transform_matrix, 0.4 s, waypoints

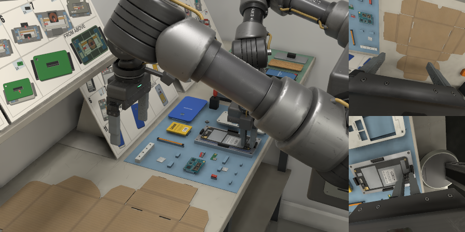R 367 -214 31, 0 -17 -99, -100 -4 0, 14. L 538 147 215, 0 0 -100, 0 100 0, 110. Base. Camera 17 1048 823, 36 -79 -49, -90 -43 4
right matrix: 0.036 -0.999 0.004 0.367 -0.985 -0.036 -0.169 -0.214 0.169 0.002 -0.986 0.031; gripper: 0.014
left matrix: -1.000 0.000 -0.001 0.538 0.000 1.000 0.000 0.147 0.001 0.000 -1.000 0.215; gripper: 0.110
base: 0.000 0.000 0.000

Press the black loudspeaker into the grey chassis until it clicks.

right gripper: 0.029
left matrix: -1.000 0.000 0.000 0.538 0.000 1.000 0.000 0.147 0.000 0.000 -1.000 0.215
